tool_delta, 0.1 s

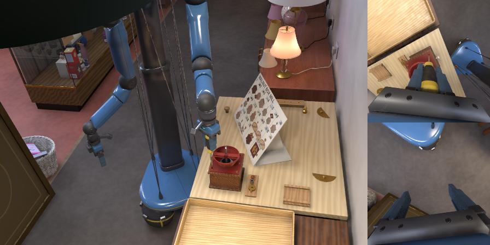R -617 1385 1510, 0 100 0, 53 0 -85, 94. L 3 1055 1184, 1 100 -1, -62 1 78, 30. Base. Camera 2111, -6 61 79, 99 10 0

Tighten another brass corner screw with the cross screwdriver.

R500500500 L500500506500500495470 B500500500
